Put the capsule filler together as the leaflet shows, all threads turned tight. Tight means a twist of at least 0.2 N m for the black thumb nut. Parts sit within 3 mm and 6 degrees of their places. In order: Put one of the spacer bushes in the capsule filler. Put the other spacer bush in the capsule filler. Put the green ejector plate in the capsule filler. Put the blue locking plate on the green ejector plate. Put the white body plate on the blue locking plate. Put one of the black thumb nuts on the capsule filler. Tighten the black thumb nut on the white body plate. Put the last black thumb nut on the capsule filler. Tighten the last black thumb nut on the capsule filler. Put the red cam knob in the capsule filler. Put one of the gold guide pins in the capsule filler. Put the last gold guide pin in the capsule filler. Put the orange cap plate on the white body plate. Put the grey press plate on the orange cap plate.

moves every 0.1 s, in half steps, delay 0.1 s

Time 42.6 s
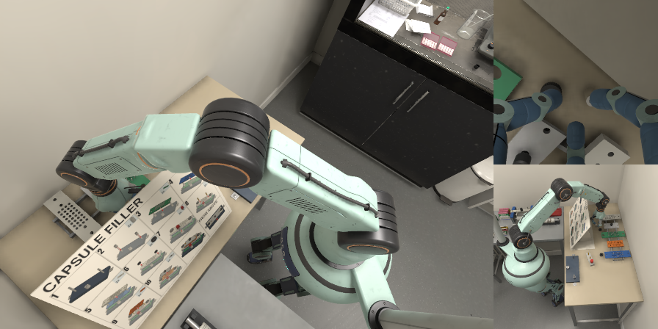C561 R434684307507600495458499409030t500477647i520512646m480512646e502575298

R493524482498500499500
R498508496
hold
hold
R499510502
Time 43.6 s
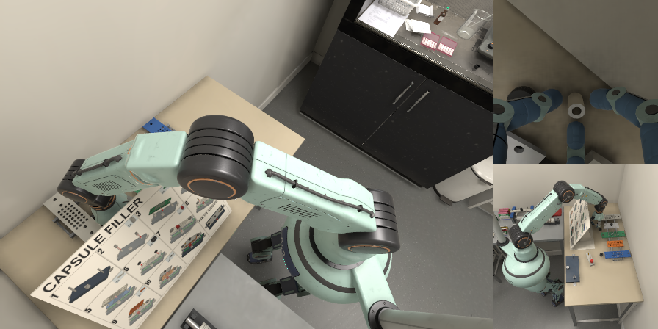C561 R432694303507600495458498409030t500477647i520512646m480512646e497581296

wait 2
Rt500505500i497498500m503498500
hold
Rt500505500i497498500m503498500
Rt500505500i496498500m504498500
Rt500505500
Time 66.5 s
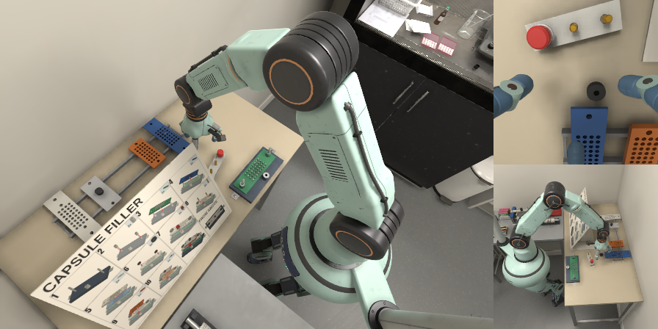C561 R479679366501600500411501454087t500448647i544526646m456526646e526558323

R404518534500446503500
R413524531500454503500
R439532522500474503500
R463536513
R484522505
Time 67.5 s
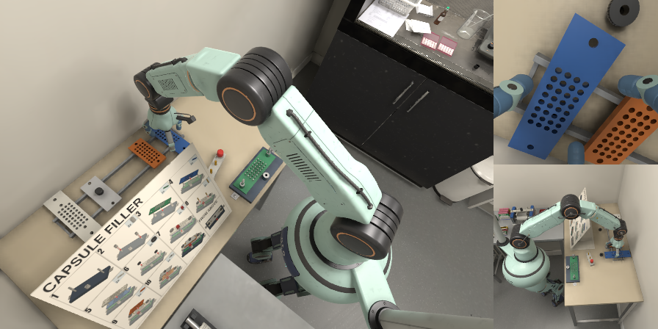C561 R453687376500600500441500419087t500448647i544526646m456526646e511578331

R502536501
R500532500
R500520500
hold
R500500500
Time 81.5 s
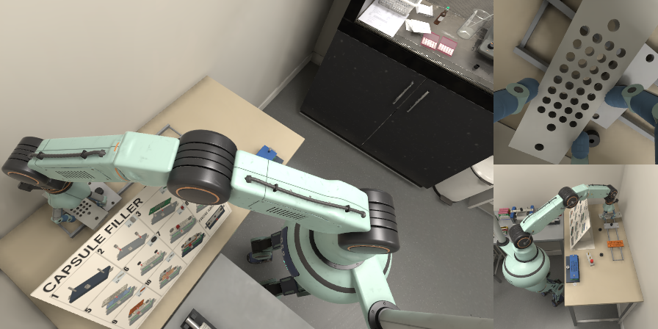C561 R409679311497600500548502588062t500455646i529521645m472522645e492593298

R576484573500470500500
R576486573500468500500
R576486573501466498500
R577486574501466498500
R577488574500466500500
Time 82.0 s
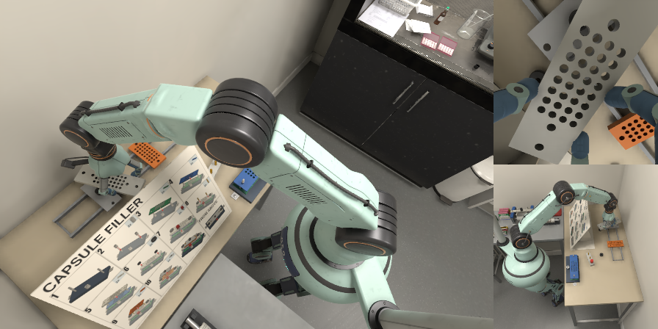C561 R430675331497600499520502598062t500455646i529521645m472522645e504573307

R576488573500464500500
R577488571501464498500m508488497
R581488569501464498500
R583490566501464498500
R586490562501462498500
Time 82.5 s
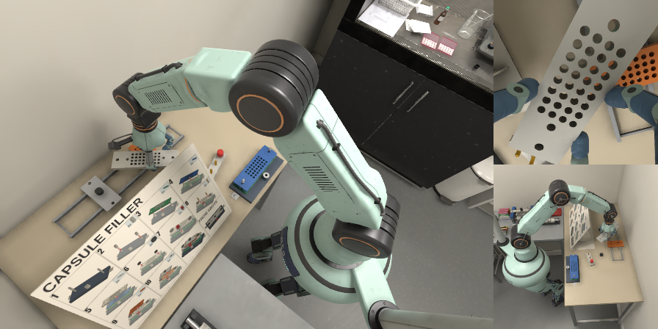C561 R452672350497600498487502599061t500455646i529521645m472522645e516563315

R588492559500462500500
R591494552500464500500
R596494545501464498500
R599496538501464498500
R602500527501466498500
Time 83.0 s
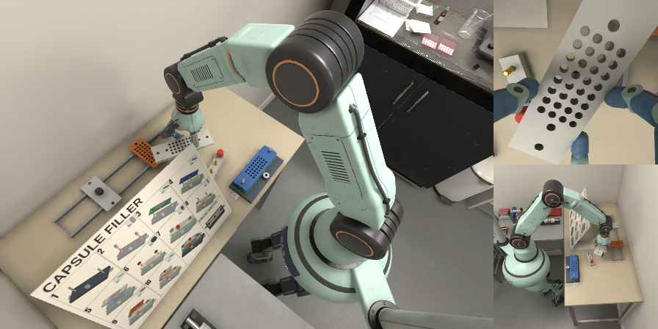C561 R477670365498600497453501589061t500455646i529521645m472521645e528555321

R603502515500468497500
R605504502500468497500
R605508492501468498500
R605510482500470500500
R603510474500474500500
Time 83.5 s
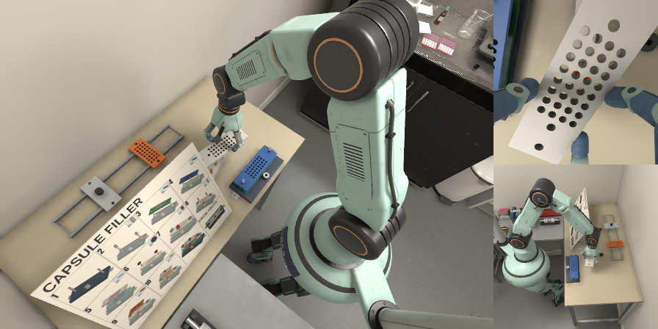C561 R505672366499600497429501570061t500455646i529521645m472521645e540547320

R599512473500478497500
R595514475500484497500
R576518481500492497500
R555518486i493489497m507487497
R528510493
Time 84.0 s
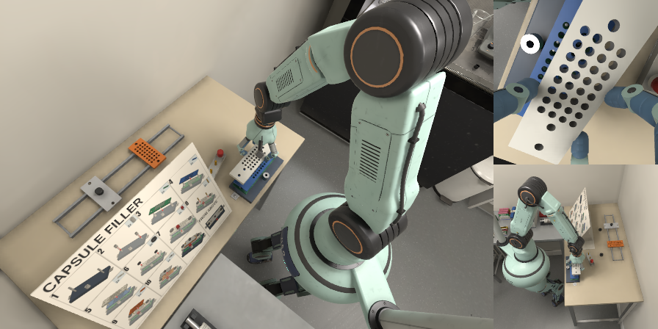C561 R529676360499600497419501559061t500455646i529521645m472521645e550542318

R508502496500500500500
R500500500
hold
hold
R500502500496500502500
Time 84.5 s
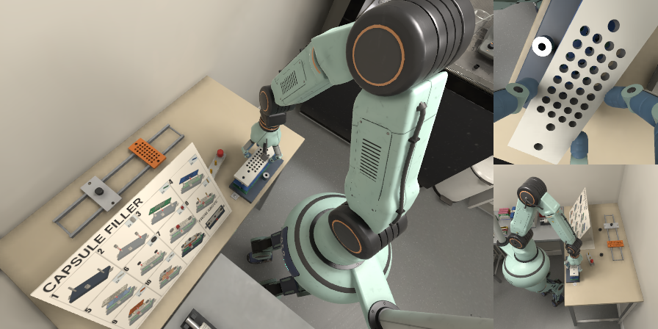C561 R532677359499600497419501559061t500454646i529521645m472521645e551542318

R501506498495500504500
R503508500496500502500
R503508500
R500508500
R500510500
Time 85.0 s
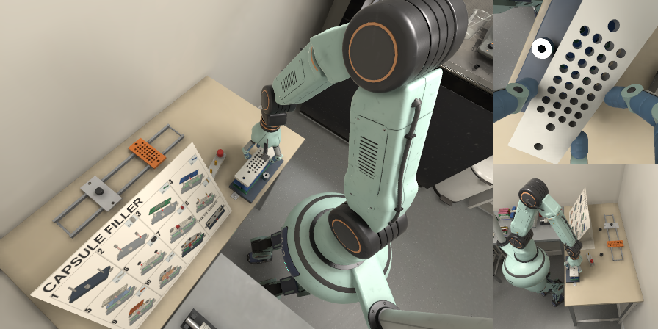C561 R532679359498600494419502559061t500454646i529521645m472521645e551543320

R500510500
R500510500
R500508500
R500508500
R498506499
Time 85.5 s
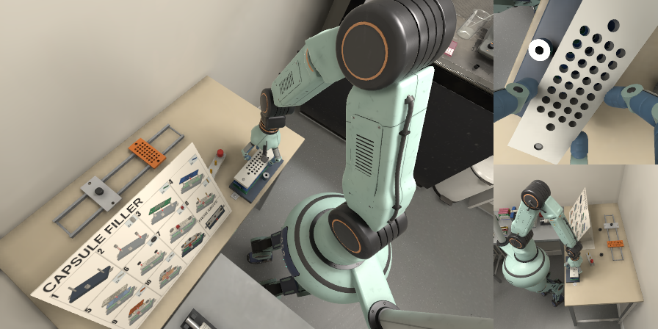C561 R532682359498600494419502559061t500454646i529521645m472521645e549544322

R497504500
R500502503
R503500502
R503500500
R501502496
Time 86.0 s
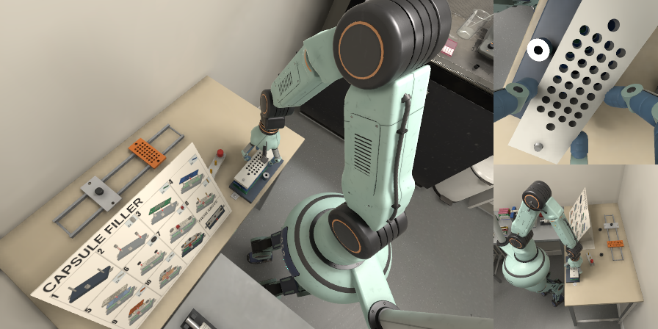C561 R532683359498600494419502559061t500454646i529521645m472521645e549545323

hold
R497502498
R497502500
R498500503
R500502503
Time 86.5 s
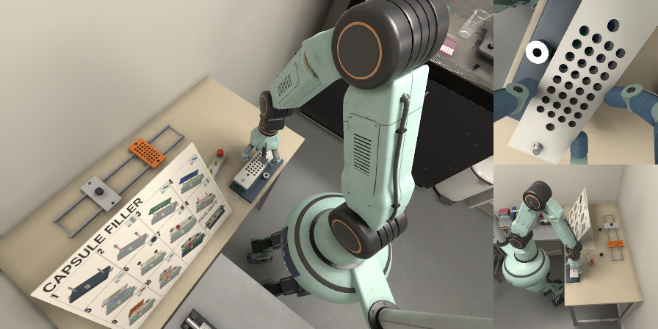C561 R532684359498600494419502559061t500454647i529521645m472521645e548545324

R503506500
R501508498
R500508500i494489498
R500506500
R500506500
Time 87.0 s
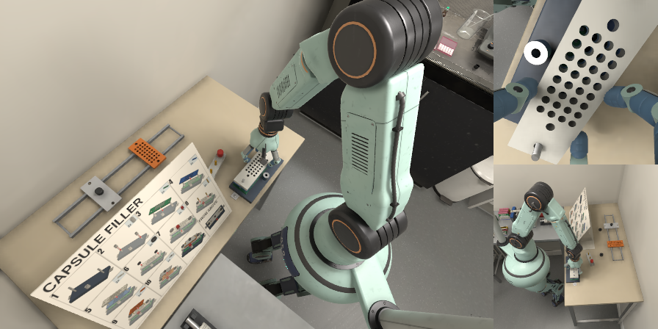C561 R532685359498600494419502559061t500454647i529521646m472521645e548546325

hold
R500500500
R500500500
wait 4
R500498500t500516497i493492497m508492497
Rt500507499i498495499m503495499
R500498500t500499500i501500500m499500500
R500496500t500497500i502501500m497501500
R500488500t500496500i504502500m496502500
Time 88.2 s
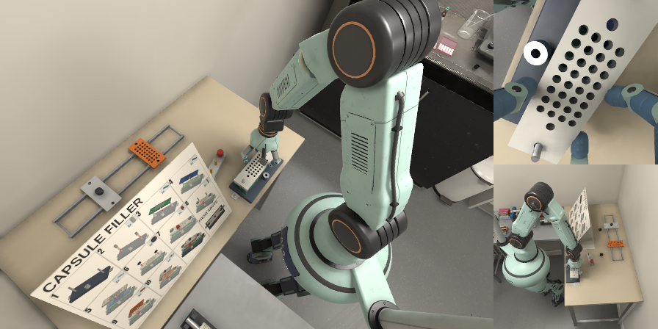C561 R532685359498600494419502559064t500452647i530521646m471522645e547546325

R500480500t500496500i504502500m496502500
R500478500t500498500i505502500m495502500
R500480500t500502500i507502501m493501501
R500488500t500504500i507501501m493500501
R500496500
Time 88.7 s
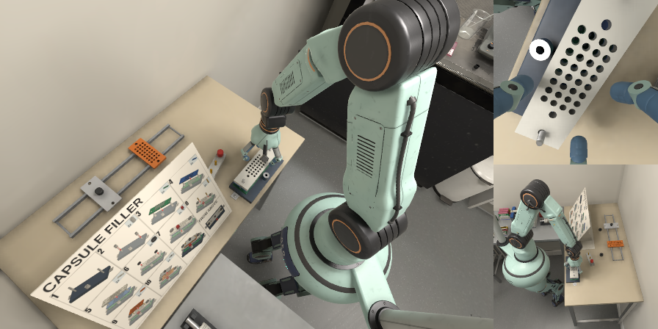C561 R532680359498600494419501559076t500450647i537524646m464524646e550544322

Rm497500500
Rm498500500
R498498499t500506500i495496500m505496500
R490484500500492500500t500512500i490493500m510494500
R473472503502484501500t500512500i490493500m510494500
R443476503502472501500t500512500i489494500m510494500
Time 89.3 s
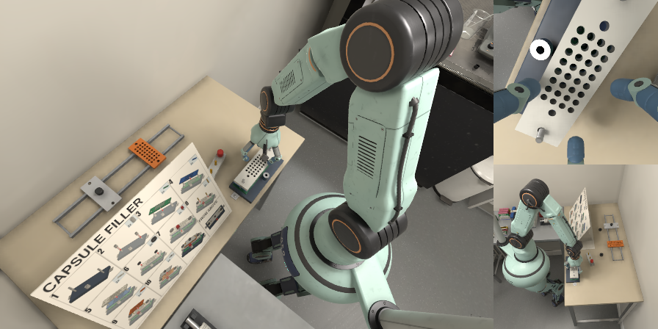C561 R531679359498600494418502557068t500458647i536521647m464521646e550543320

R415486505502460501500t500502499i497498499m503498499
R399496506502450501500t500507498i491495497m508495498
R394502507503444502500t500502500i498499500m501499500
R394506507503442502500t500507499i492496498m507496498
R393508504503442502500t500502501i500500501m501500501
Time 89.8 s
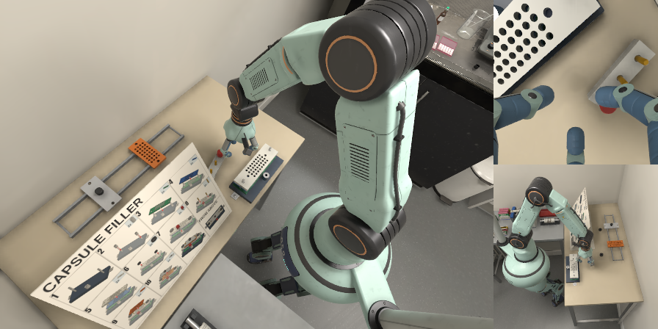C561 R509675361499600496402500521042t500470646i524514645m475514645e542546319

R395512505503442502500t500503499i496498499m504498499
R398518507503444502500t500498501i502501501m498501501
R409538506504450501500t500499501i502501501m499501501
R428554504504460501500
R454556501502476501500
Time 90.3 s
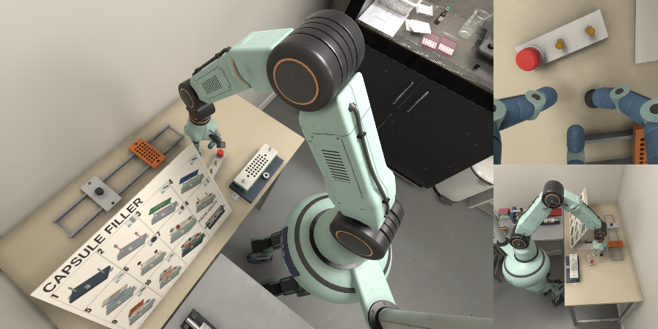C561 R481680362501600499405500469039t500471646i523514646m476514646e526557322

R482546501500490503500
R497526500
hold
R500500500
hold
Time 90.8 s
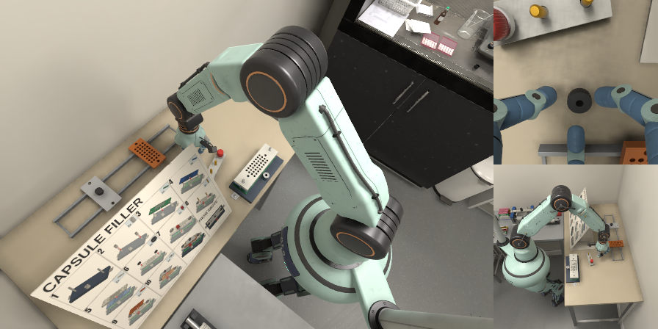C561 R475690362500600500409500458041t500471647i524514646m475515646e520564325

R500502500
R494510501
R488520499
R490526500
R497526500
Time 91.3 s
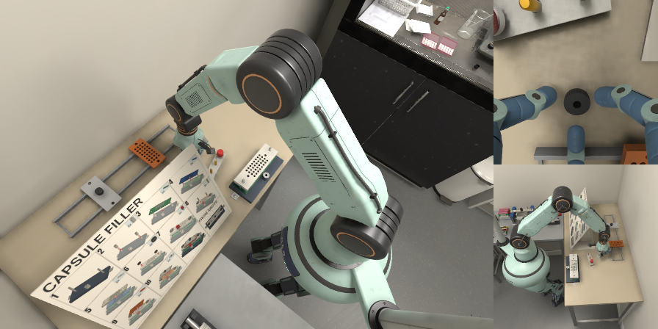C561 R474693362500600500409500458041t500471647i524514646m475515646e518565325

R500518500
R500506500
hold
hold
Rt500506500i496498500m504497500
hold
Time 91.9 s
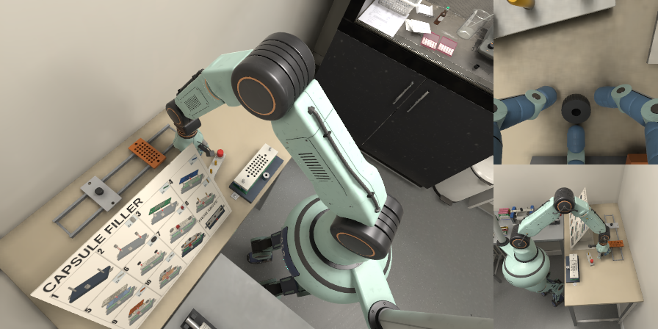C561 R473696362500600500409500459040t500472647i524514646m476514646e517568326

Rt500506500i496498500
Rt500506500i496497500m504498500
Rt500505500i496497500m504498500
Rt500506500i496497500m504498500
Rt500506500i496498500m504498500
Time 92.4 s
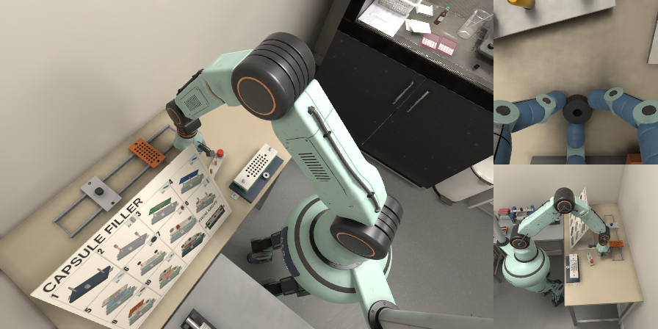C561 R473696362500600500409500459025t500481647i518510647m481511647e517568326

Rt500502499i499499499m501499499
Rt500504497i494497497m505496497
Rt500507496i490494495m510494495
Rt500508496i489493495m511494495
R500494500
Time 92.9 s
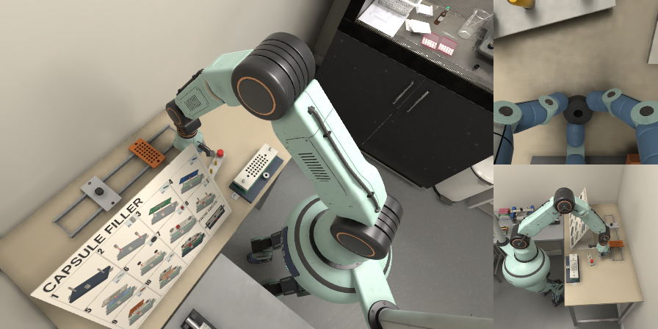C561 R473696362500600500409500459021t500483646i517510646m483510646e517568326

R500488500500498500500
R502470501500494500500
R507452500500490500500
R524432500500476500500
R545420503500464500500
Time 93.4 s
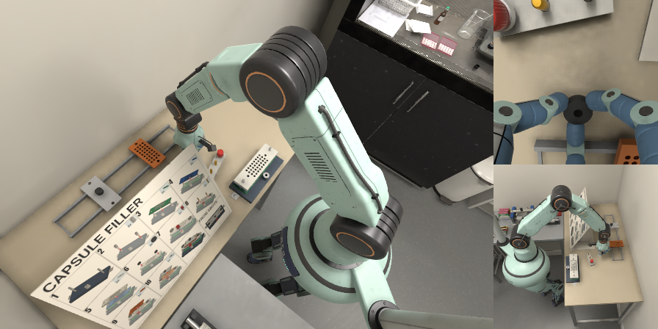C561 R476686363500600500414500450021t500484646i517509646m483510646e522561324

R570426506500454500500
R590448509501450498500
R602468510501448498500
R606482508500446497500
R609494507500444497500
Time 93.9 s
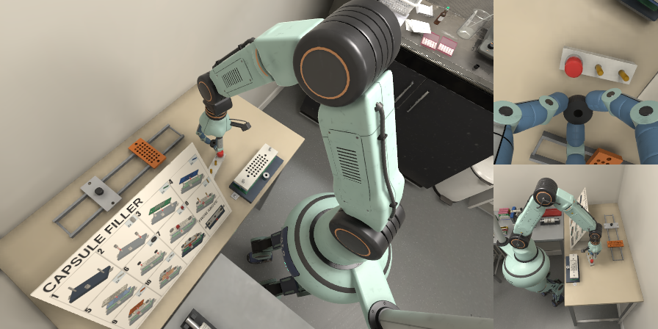C561 R497673364499600500441500419021t500484646i517509646m483510646e536549319

R610502509500444500500
R612504510500446500500
R610506509501448498500
R607508509501452498500
R600510509500460497500
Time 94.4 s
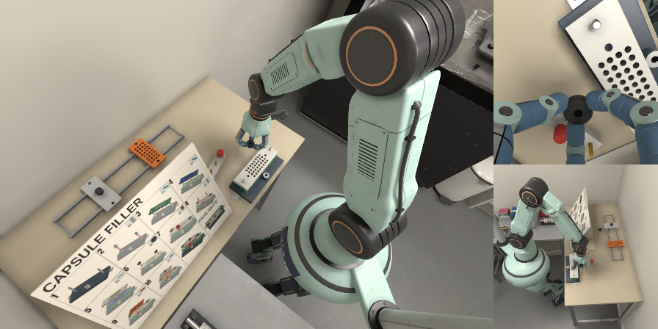C561 R527674366499600500488500401021t500484646i517509646m483510646e549543319

R580512506500476497500
R556512504
R528508503
R509504501501500498500
hold
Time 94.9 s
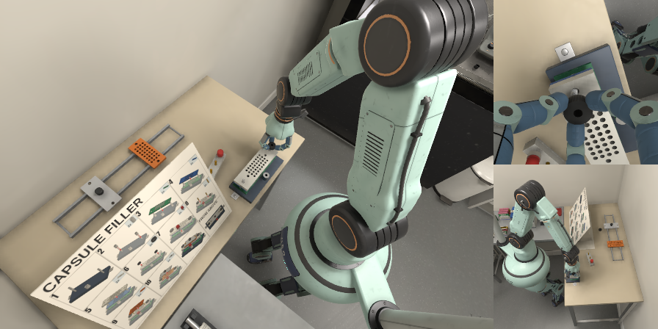C561 R543676368499600499503499400021t500484646i517509646m483510646e556542321

R500500500501500498500
hold
hold
hold
R499502502
R498504503
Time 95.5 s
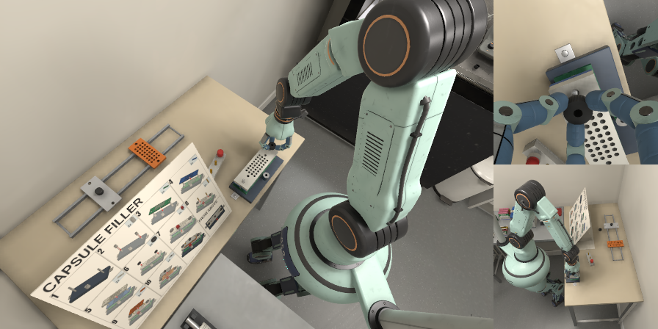C561 R543676368500600500503500400021t500484646i517509646m483510646e555542321

R499504504i489494494m511496495
R499504504499500502500
R499506502
R500508500
R500508500
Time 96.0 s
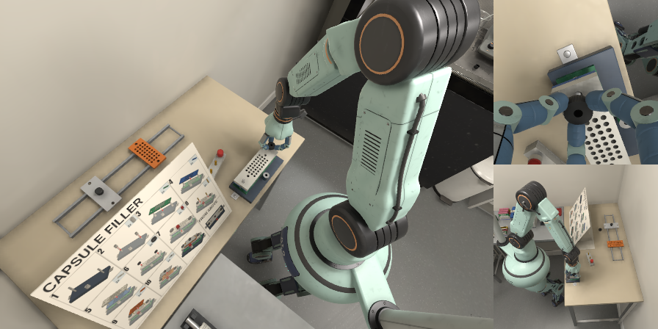C561 R542678369499600500503500400020t500484646i517509646m483510646e555542323

R500508500
R500508500
R500510500
R500510500
R500508500
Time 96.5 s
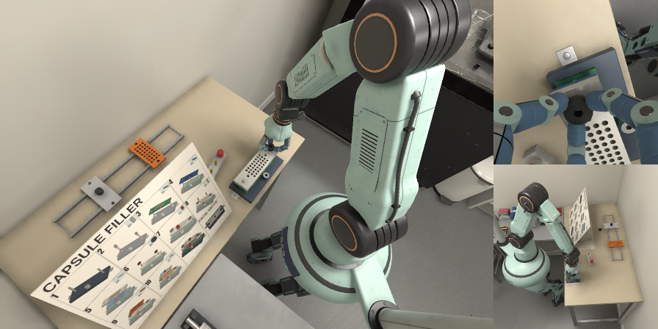C561 R542680369499600500503500400020t500484646i517509646m484510646e554543325

hold
Ri488495495m510495496
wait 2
R500502497500514500500
R501502496501532498500
R501502496501568498500
